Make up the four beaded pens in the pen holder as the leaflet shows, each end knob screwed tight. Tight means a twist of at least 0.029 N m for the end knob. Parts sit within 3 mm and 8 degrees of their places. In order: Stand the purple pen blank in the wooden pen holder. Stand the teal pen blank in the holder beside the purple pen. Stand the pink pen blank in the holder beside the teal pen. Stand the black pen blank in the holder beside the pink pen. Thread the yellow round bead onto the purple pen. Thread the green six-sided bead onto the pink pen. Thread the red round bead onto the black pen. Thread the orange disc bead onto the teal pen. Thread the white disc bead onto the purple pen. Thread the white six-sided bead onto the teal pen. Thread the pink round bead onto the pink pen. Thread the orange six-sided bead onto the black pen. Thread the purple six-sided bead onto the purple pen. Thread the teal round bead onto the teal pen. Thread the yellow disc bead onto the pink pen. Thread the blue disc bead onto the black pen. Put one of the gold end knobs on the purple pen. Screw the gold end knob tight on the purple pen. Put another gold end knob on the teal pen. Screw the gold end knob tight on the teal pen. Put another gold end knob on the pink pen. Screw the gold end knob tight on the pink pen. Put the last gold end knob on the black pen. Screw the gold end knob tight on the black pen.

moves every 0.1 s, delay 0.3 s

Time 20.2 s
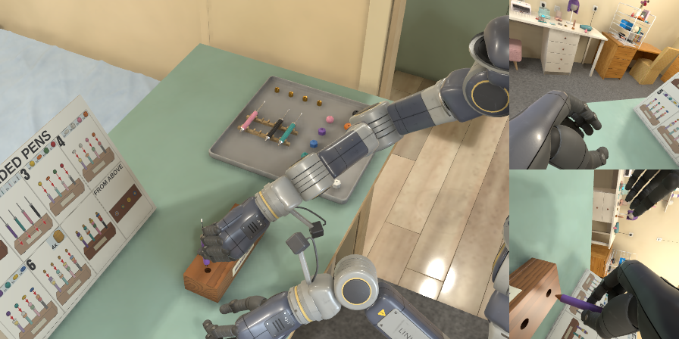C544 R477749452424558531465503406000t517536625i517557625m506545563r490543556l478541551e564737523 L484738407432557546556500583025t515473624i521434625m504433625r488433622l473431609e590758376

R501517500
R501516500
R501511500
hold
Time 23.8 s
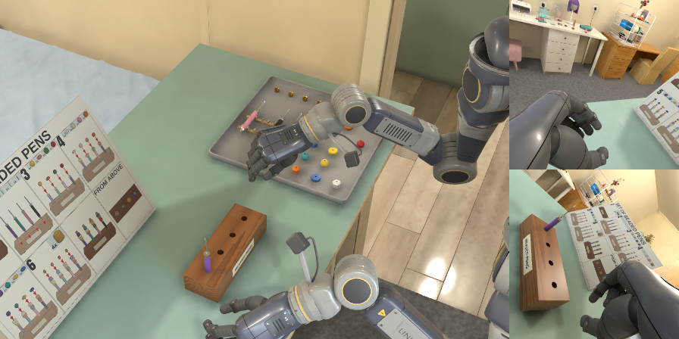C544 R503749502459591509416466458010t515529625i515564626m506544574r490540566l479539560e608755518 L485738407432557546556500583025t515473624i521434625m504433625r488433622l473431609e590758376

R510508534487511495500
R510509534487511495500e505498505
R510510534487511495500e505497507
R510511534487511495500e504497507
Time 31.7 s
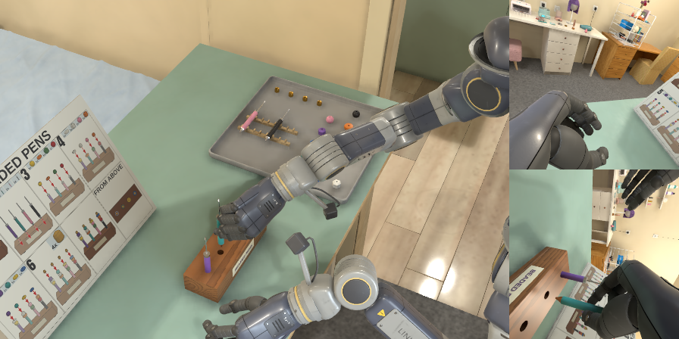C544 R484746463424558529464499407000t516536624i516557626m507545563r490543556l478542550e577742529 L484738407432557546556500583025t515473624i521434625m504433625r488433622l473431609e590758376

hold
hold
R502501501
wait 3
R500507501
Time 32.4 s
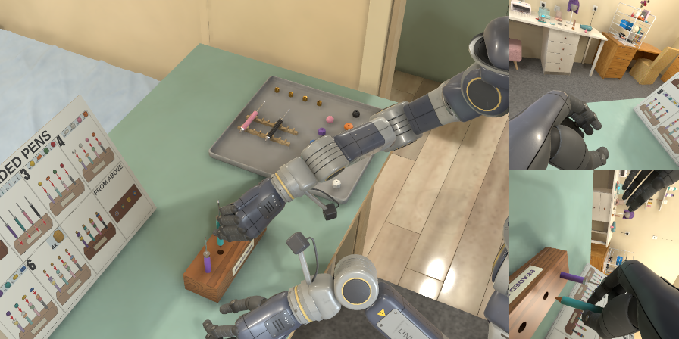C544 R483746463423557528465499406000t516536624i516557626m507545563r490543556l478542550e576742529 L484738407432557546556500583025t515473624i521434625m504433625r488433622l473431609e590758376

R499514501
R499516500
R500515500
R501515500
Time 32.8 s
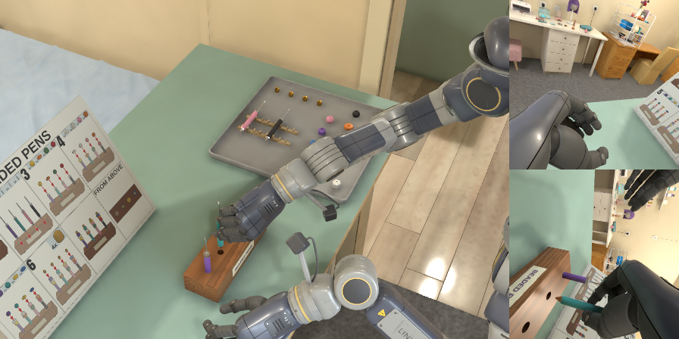C544 R483748463423557528465499406000t516536624i516557626m507545563r490543556l478542550e577742529 L484738407432557546556500583025t515473624i521434625m504433625r488433622l473431609e590758376

R502516500
R501516500
R501516500
R501510500
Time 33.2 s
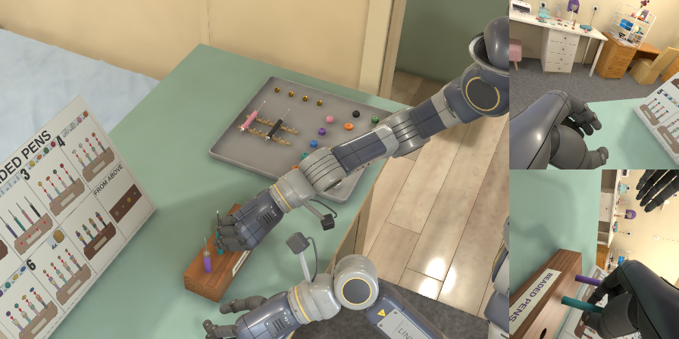C544 R483755463423558528465499406000t516536624i516557626m507545563r490543556l478542550e580745528 L484738407432557546556500583025t515473624i521434625m504433625r488433622l473431609e590758376

hold
R501501500
hold
Rt501510497i502488496
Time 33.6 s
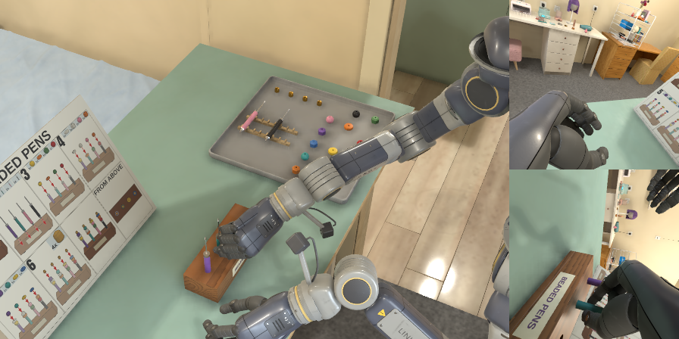C544 R483760463423557528465499406000t516536624i516557626m507545563r490543556l478542550e583747527 L484738407432557546556500583025t515473624i521434625m504433625r488433622l473431609e590758376

Rt500504499i500496499
Rt500499500i500501500
Rt500498500i500502500
Rt501497500i500503500
Rt500496500i499504500
Rt500495500i499505500m500499505r500498503l500498503
Rt499497500m500499504r500497504l500499503
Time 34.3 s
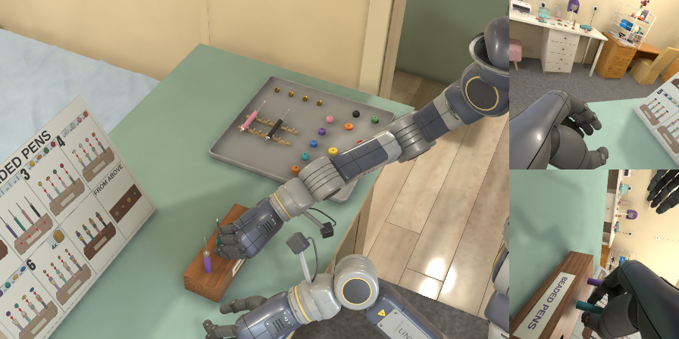C544 R483760463423557528465499406003t515534625i516559626m507545563r490543556l478542550e583747527 L484738407432557546556500583025t515473624i521434625m504433625r488433622l473431609e590758376

Rm500499508r500498507l501498506
Rm499500505l501499503
R503499500r500500503l500500502
R510494497m500500502r500500502l501499503
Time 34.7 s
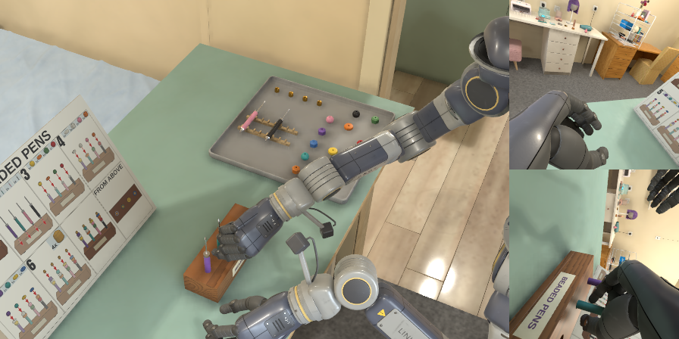C544 R483760463423557528465499406010t515529625i515564626m507544566r490541558l478540553e583747527 L484738407432557546556500583025t515473624i521434625m504433625r488433622l473431609e590758376

R518488495m500500502r500500502
R523483499498502498500m500500502r500500502
R524482507494505497500m500500502r500500502l500500502
R516488520490508496500m500500502
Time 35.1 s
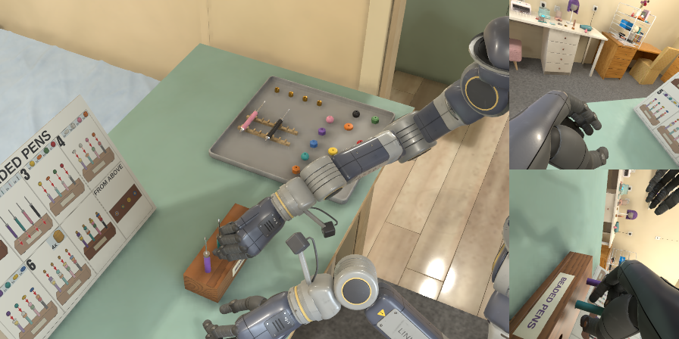C544 R485759463423557528465499406010t515529625i515565626m506544571r490540563l478540556e584747526 L484738407432557546556500583025t515473624i521434625m504433625r488433622l473431609e590758376

R506494531488510495500
R501497536486512494500
R501497536486512494500
R501497536486511494500
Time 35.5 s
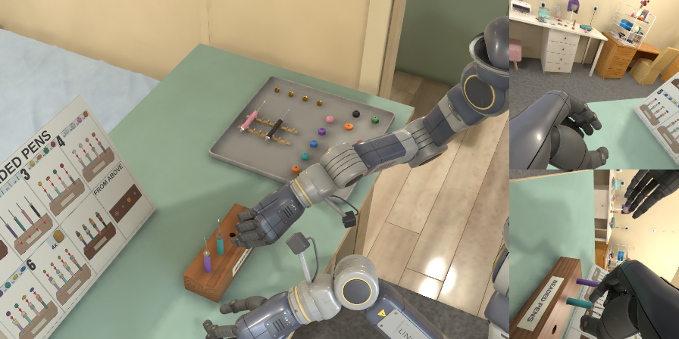C544 R493752466427563528459493409010t515529625i515565626m506543573r490540566l479539559e591750526 L485738407432557546556500583025t515473624i521434625m504433625r488433622l473431609e590758376

R501497537486511494500e511498506
R501496537486512495500e510498506
R502497537486512495500
R502498537486512494500
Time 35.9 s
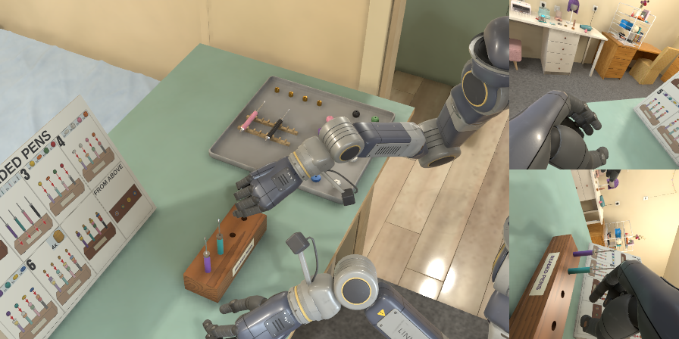C544 R494751481438574525443479421010t515529625i515565626m506543574r490540566l479539560e599751526 L484738407432557546556500583025t515473624i521434625m504433625r488433622l473431609e589758376

R501499536486511494500
R501501536486511494500
R502502536487511494500
R502503536487512494500
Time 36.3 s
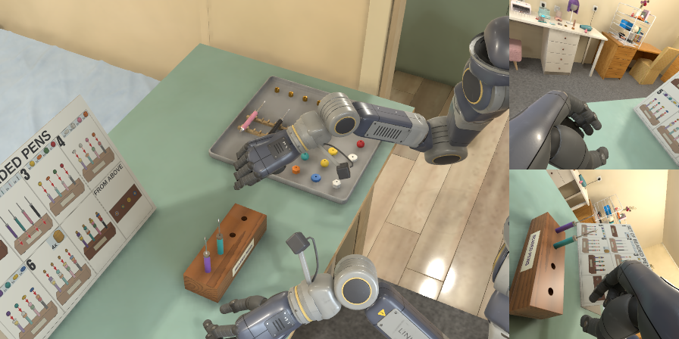C544 R495750497448584518428469438010t515529625i515565626m506543574r490540566l479539560e604751528 L484738407432557546556500583025t515473624i521434625m504433625r488433622l473431609e590758376

R501505536486512495500
R501507536486511495500e503495508
R502508536486511494500
R502508536486512494500
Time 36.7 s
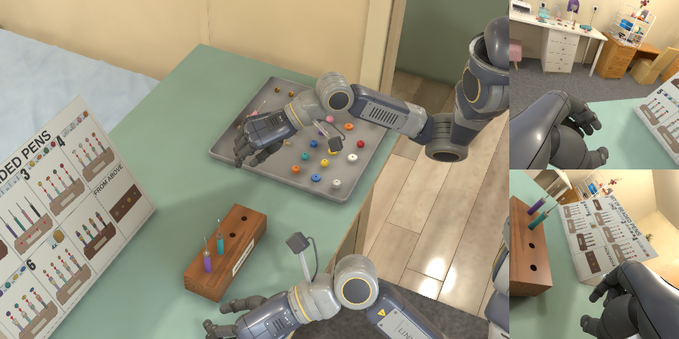C544 R496750513458591507416465459010t515529625i515565626m506543574r490540566l479539560e605750529 L484738407432557546556500583025t515473624i521434625m504433625r488433622l473431609e590758376

R502509536486512494500
R502509536486511495500
R501509536487511495500
R502510536487511494500
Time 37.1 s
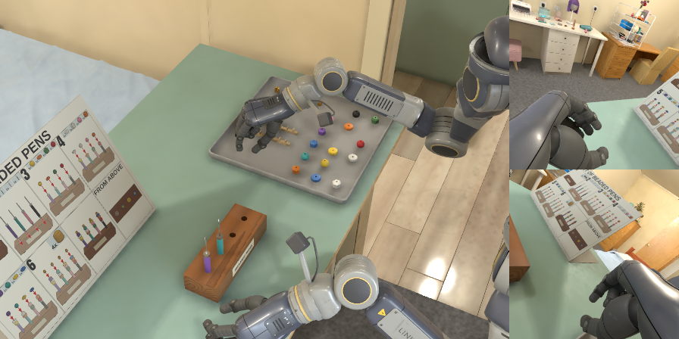C544 R496754528466594493408466482010t515529625i515565626m506543574r490540566l479539560e607748532 L484738407432557546556500583025t515473624i521434625m504433625r488433622l473431609e590758376

R502510535486511494500e496491513
R502509535486512495500e496490514
R502509536486512495500
R502509536486511494500
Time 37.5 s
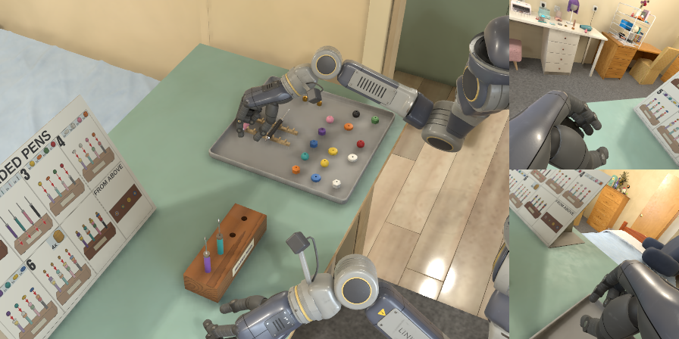C544 R497758544472594479404472505010t515529625i515565626m506543574r490540566l479539560e605746535 L484738407432557546556500583025t515473624i521434625m504433625r488433622l473431609e590758376

R502509535487511494500
R502509535487512495500
R502509533487511495500
R502507526490508496500
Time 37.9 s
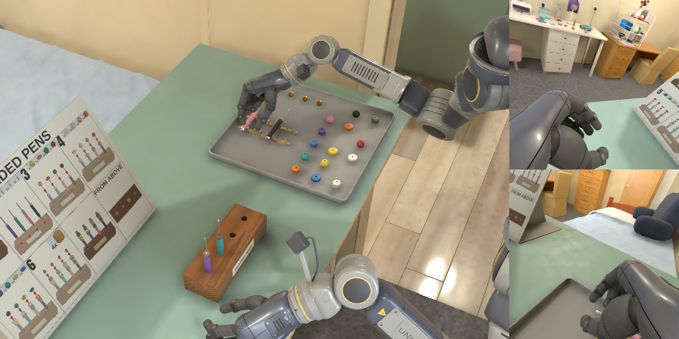C544 R498761559475589463405484526010t515529625i515565626m506543574r490540566l479539560e603742541 L485738407432557546556500583025t515473624i521434625m504433625r488433622l473431609e590758376

R502505517493506497500
R502503508
hold
R501500499
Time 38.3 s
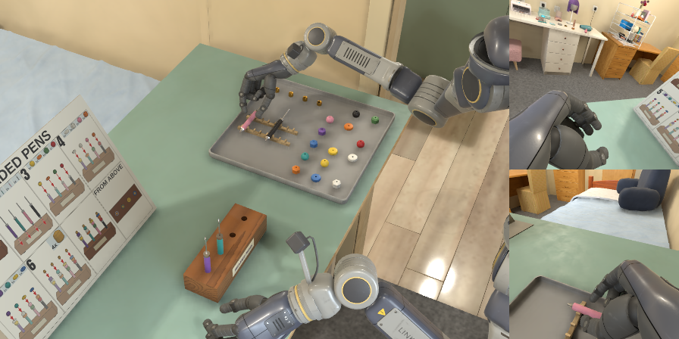C544 R498765572474583451409496541010t515529625i515565626m506543574r490540566l479539560e599737545 L484738407432557546556500583025t515473624i521434625m504433625r488433622l473431609e590758376

hold
hold
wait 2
R500500498
hold
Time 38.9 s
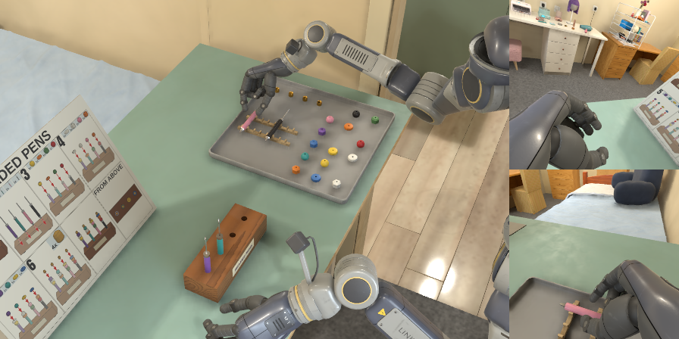C544 R499765575474582448411500545010t515529625i515565626m506543574r490540566l479539560e598736546 L485738407432557546556500583025t515473624i521434625m504433625r488433622l473431609e590758376

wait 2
R500508500500501500500
R499515500500502499500
R499517500e499501499
R499514500
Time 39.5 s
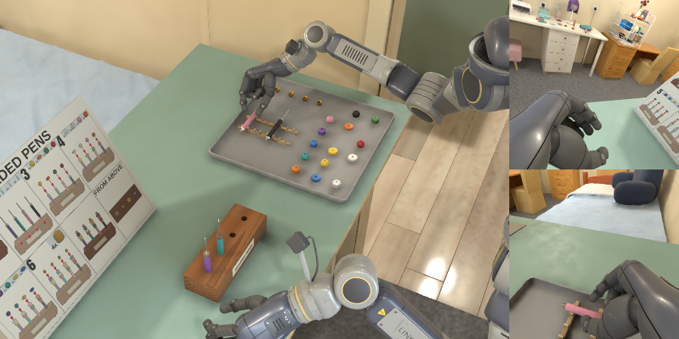C544 R498765575474582449411500545010t515529625i515565626m506543574r490540566l479539560e598736546 L484738407432557546556500583025t515473624i521434625m504433625r488433622l473431609e590758376

R501508500
R501502499
hold
Rt500505500i501494500
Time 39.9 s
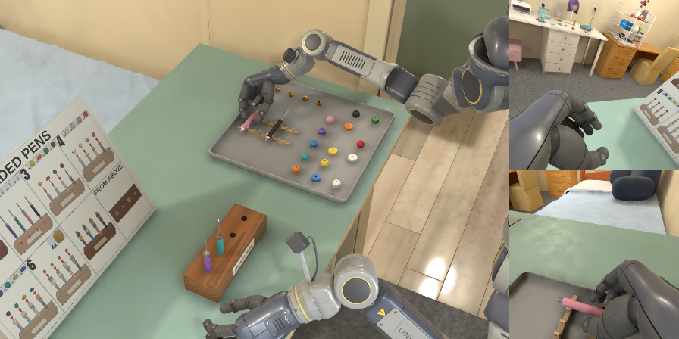C544 R498771575474582449411501546010t515529625i515565626m506543574r490540566l479539560e597737545 L484738407432557546556500583025t515473624i521434625m504433625r488433622l473431609e589758376

Rt500506500i501493500
Rt500506500i501493500
Rt500505500i501493500
Rt500501500
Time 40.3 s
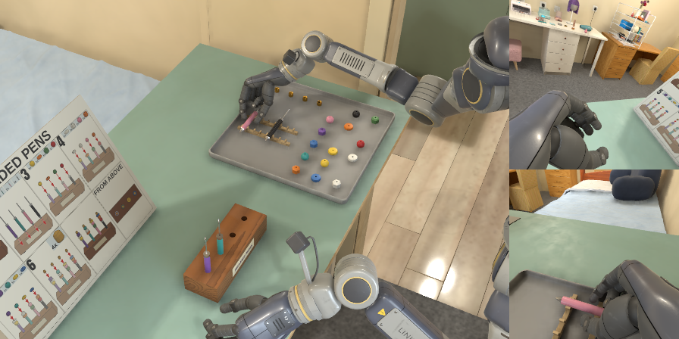C544 R498773575474582449411501546009t515530625i515564626m506543574r490540566l479539560e597737545 L485738407432557546556500583025t515473624i521434625m504433625r488433622l473431609e589758376

Rt501506498i501493497r500500499l500500499
Rt501512496i502488495m500500497r500500497l501500498
Rt501517494i502486494l501500497
R501498499m500500497r500500497
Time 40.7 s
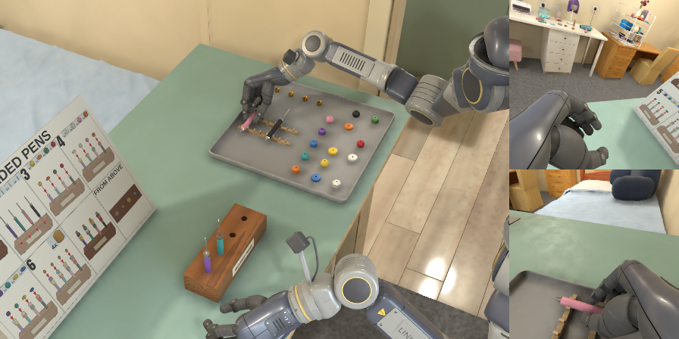C544 R498772575474582449411501546002t515534625i516558627m506543574r490540566l479539560e597737545 L485738407432557546556500583025t515473624i521434625m504433625r488433622l473431609e589758376

R501489498i502485495m500500497r500500497l501500497
R501480497501500501500i503485494m500500497r500500497
R500479490504497502500t502515495m500500497r500500497l501500498
R499482481508493503500m500500497r500500497l500500498
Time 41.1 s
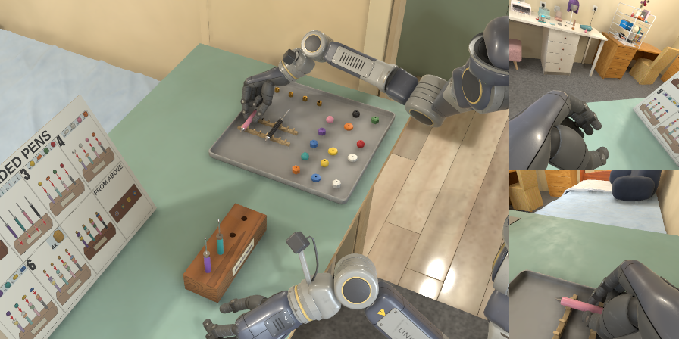C544 R498772575474582449411501546000t515535624i516557626m506543571r490540563l479539557e597737545 L484738407432557546556500583025t515473624i521434625m504433625r488433622l473431609e589758376

R499487473512491504500
R499490469513490506500t503515495m500500497r500501497l500501498e509508493
R498491467514488506500
R499491467514488505500m500500497
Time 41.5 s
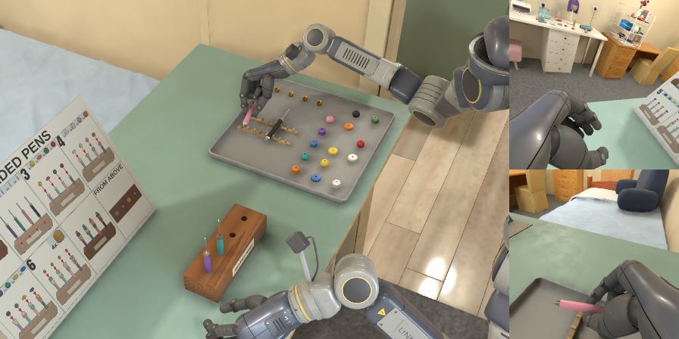C544 R497764572474584453409496542000t514535624i517556626m506544568r490540560l480539554e599738545 L485738407432557546556500583025t515473624i521434625m504433625r488433622l473431609e589758376

R499491467514489505500m500501498r499501499l500501499
R499491468514489506500
R499491468513488506500
R499491468513488505500t504515495m500501499r500501499l500501499
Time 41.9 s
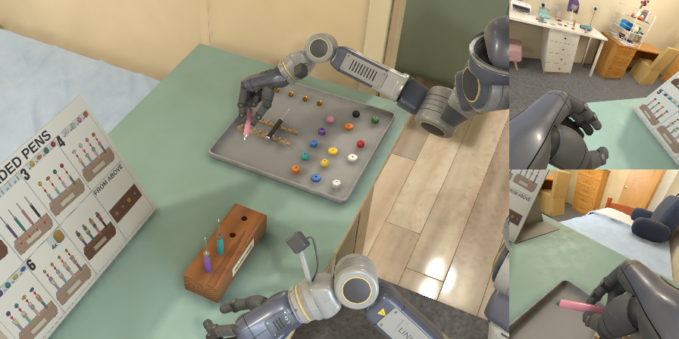C544 R496760557474591469404480521000t514535624i517556626m506544564r491541557l479540552e603742541 L485738407432557546556500583025t515473624i521434625m504433625r488433622l473431609e590758376

R499492467514489505500e503503496
R499492467514489506500
R499492468513488506500
R499492468513488505500
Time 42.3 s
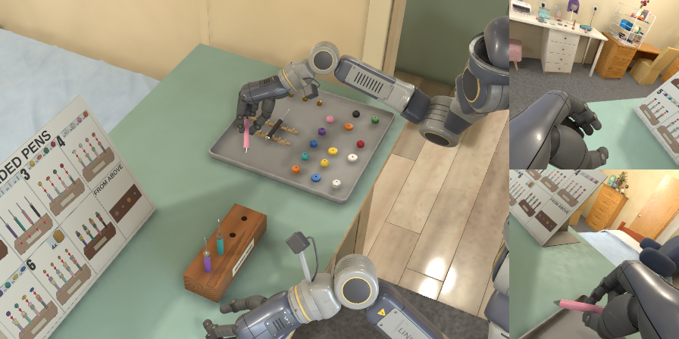C544 R495756545471594482404471502000t514535624i517556626m506545563r490542557l479541551e604745537 L484738407432557546556500583025t515473624i521434625m504433625r488433622l473431609e589758376

R500492468514489506500
R500492468514489506500
R500492468514489506500e497498502
R499493467514488505500e496497504
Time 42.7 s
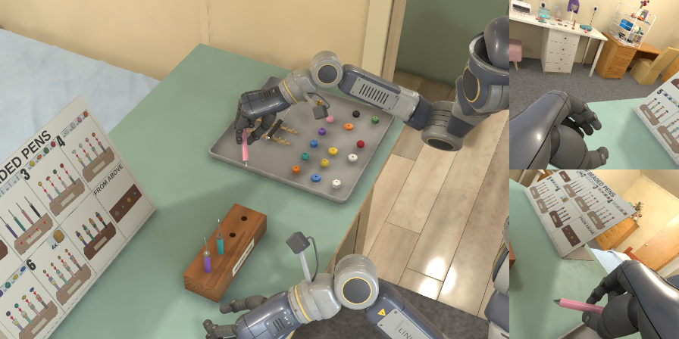C544 R494752532465594496409465479001t515535624i517556626m506545563r490542556l478541551e605747535 L485738407432557546556500583025t515473624i521434625m504433625r488433622l473431609e590758376

R499494468514488505500e494498502
R500495468513489506500e493499501
R500496468513489506500e493499501
R500497468514488506500
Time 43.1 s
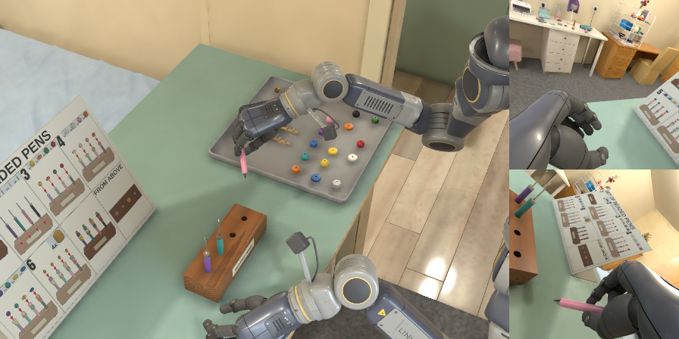C544 R493748517455589511419465453001t515535624i517556626m506545563r490542556l478541551e604747534 L485738407432557546556500583025t515473624i521434625m504433625r488433622l473431609e590758376

R500498468514488506500
R500500468514489505500t504515495i501486495r500501500
R500501468514489505500
R500502468514489506500
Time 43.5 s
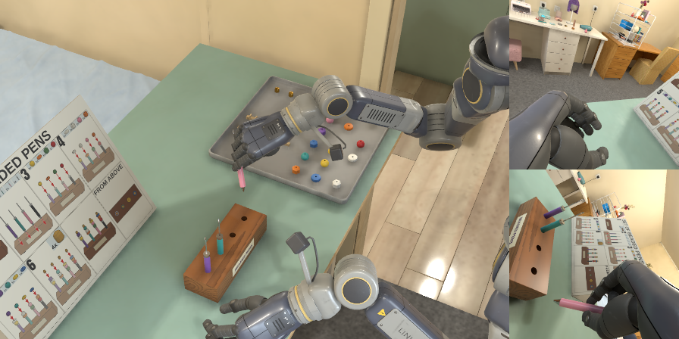C544 R492746505447582520430470436001t515535624i517556626m506545563r490542556l478541551e602747534 L484738407432557546556500583025t515473624i521434625m504433625r488433622l473431609e590758376

R500502468513489506500
R500502468513489506500
R500503469514489506500
R500503471513489505500
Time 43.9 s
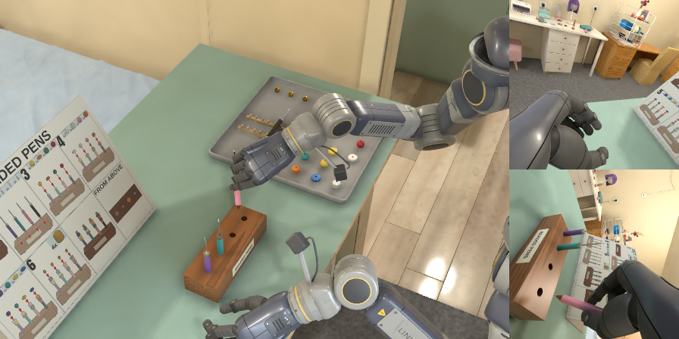C544 R491746490435571527446482418001t517535624i516557626m507545562r490543556l478541551e597746534 L484738407432557546556500583025t515473624i521434625m504433625r488433622l473431609e590758376

R500502477510491504500
R500502484507494503500
R501501491504497502500
hold
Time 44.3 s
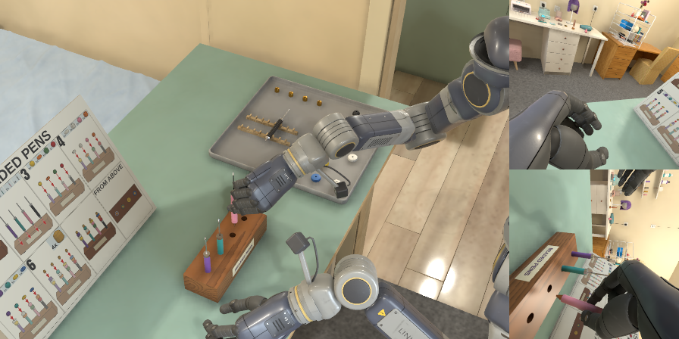C544 R490746477426560529461496408001t517535624i516557626m507545562r490543556l478541551e591745533 L484738407432557546556500583025t515473624i521434625m504433625r488433622l473431609e590758376

hold
hold
Rt501515495
hold
R501502501
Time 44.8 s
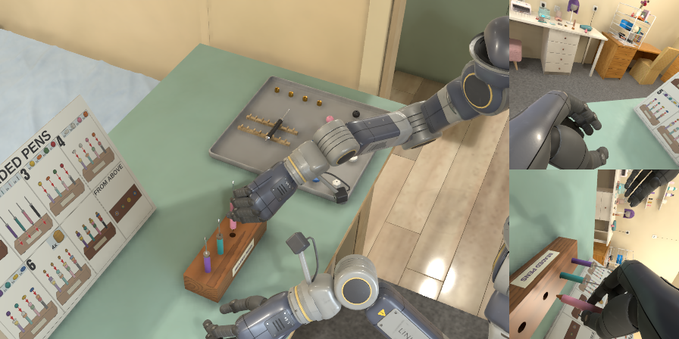C544 R490746474423557529465500406001t517535624i516557626m507545562r490543556l478541551e588744533 L484738407432557546556500583025t515473624i521434625m504433625r488433622l473431609e590758376

hold
hold
hold
R500506500502500499500e494495504
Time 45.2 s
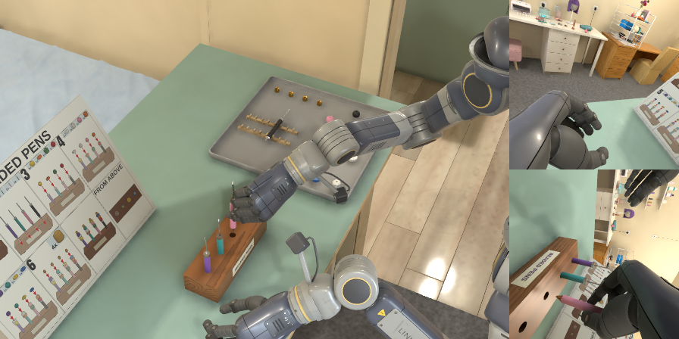C544 R490747474423557529465500406001t516535624i516557626m507545562r490543556l478541551e588745533 L484738407432557546556500583025t515473624i521434625m504433625r488433622l473431609e590758376

R499513501504500498500e493495503
R499515500503500498500e498500499
R500514499
R501515500
R502517501
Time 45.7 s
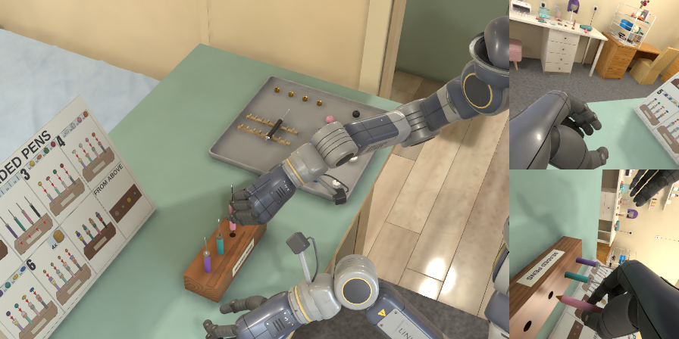C544 R489749474424557530465503406001t516535624i516557626m507545562r490543556l478541551e587744534 L484738407432557546556500583025t515473624i521434625m504433625r488433622l473431609e590758376

R502517500
R501516500
R501510500
R501504500t500515495i503485494
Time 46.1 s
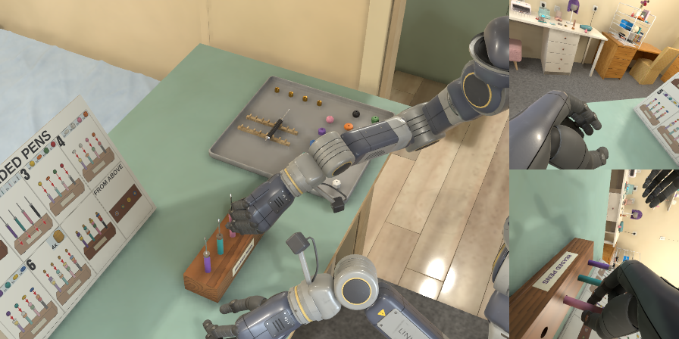C544 R489756474424558531465504406001t516535624i516557626m507545562r490543556l478541551e590746532 L484738407432557546556500583025t515473624i521434625m504433625r488433622l473431609e590758376

hold
hold
Rt500511497i501488496
Rt500504499i500496499
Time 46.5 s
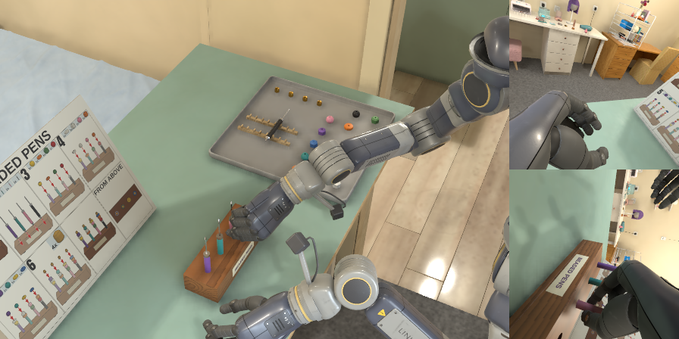C544 R489760474424558531465504406001t516535624i516557626m507545562r490543556l478541551e592747531 L484738407432557546556500583025t515473624i521434625m504433625r488433622l473431609e590758376

Rt500499500i500501500
Rt500498500i500502500
Rt500497500i500503500
Rt500496500i499504500
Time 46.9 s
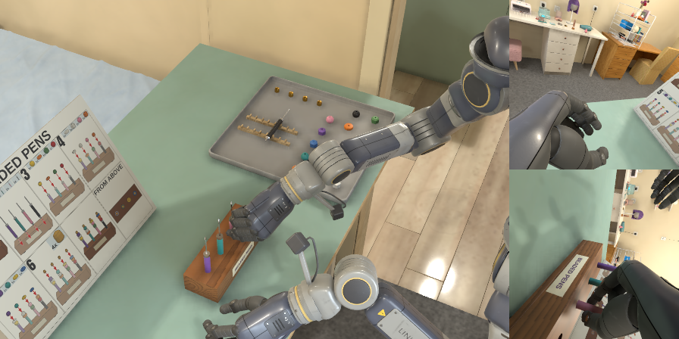C544 R489760474424558531465504406001t515535625i516557626m507545562r490543556l478541551e592747531 L484738407432557546556500583025t515473624i521434625m504433625r488433622l473431609e590758376

Rt500495500i499506500m500499505r500498503l500500503
Rt500497500i499504500m500498507r500499503l500499503
Rm500497506r500498507l501498506
Rm500499505r500500504l500499504
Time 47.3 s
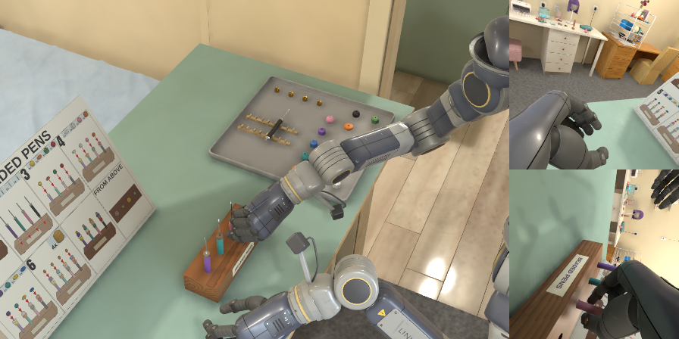C544 R489760474425558531465504406006t515532625i516560626m507545562r490543556l478541551e592747531 L484738407432557546556500583025t515473624i521434625m504433625r488433622l473431609e590758376

R502499499m500500505r500500504l500500503
R509494496m500501504r500500502l500500502
R518488494r500500502
R524483498497502499500m500501502
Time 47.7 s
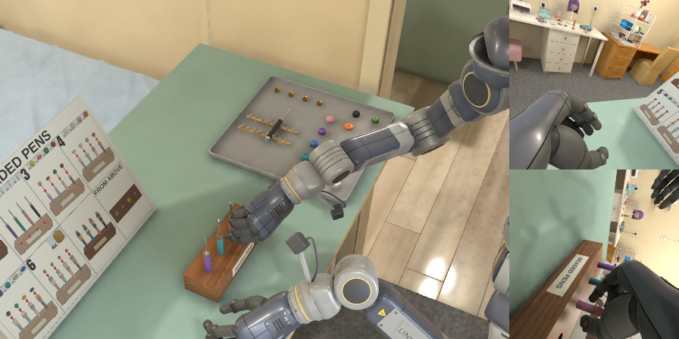C544 R489760474425558531465504406010t515529625i515565626m507542569r490541562l479540556e592747531 L484738407432557546556500583025t515473624i521434625m504433625r488433622l473431609e590758376

R525482504494505498500r500499501l500500501
R518487515490509496500r500499501
R508493526487511495500
R504496531486512495500r500500501
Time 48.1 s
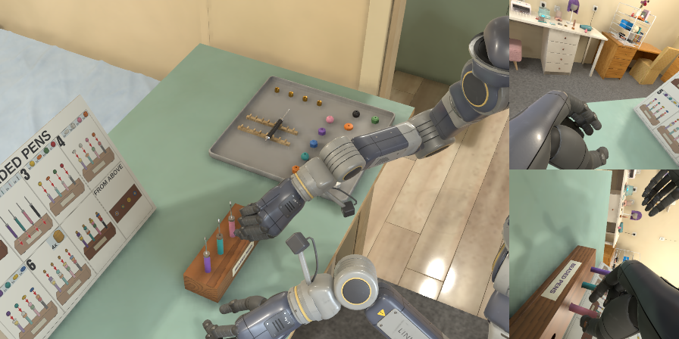C544 R495755473425559531464502407010t515529625i515565626m507543573r490541564l478540558e596748530 L484738407432557546556500583025t515473624i521434625m504433625r488433622l473431609e590758376

R504497531486512495500l501499501
R504497530486512494500
R504496530486512494500
R505497531486512495500
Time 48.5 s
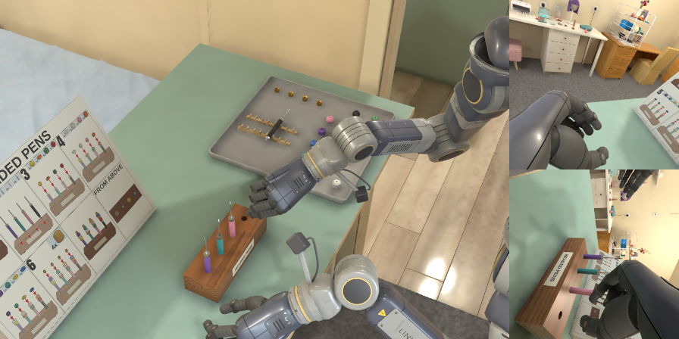C544 R501751482434569530450489414011t515529625i515565626m507544574r490540565l478540559e604750529 L484738407432557546556500583025t515473624i521434625m504433625r488433622l473431609e590758376

R505499531486512495500
R505500531486511495500
R504501530486511495500
R504503530486512494500
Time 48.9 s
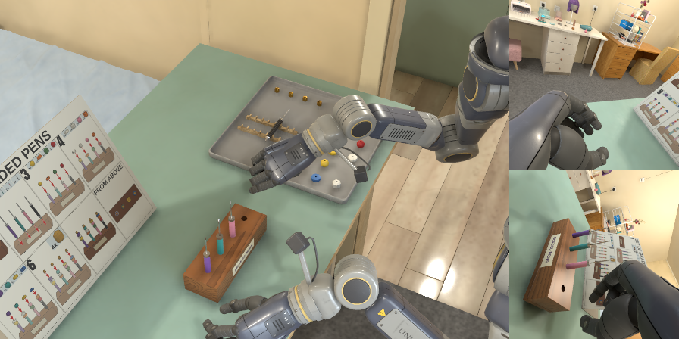C544 R502750495445580524434476428011t515529625i515565626m507544575r490540566l479539560e610750528 L484738407432557546556500583025t515473624i521434625m504433625r488433622l473431609e590758376

R504504530486512494500
R504505531486512495500
R505506531486512495500
R505507530486512495500
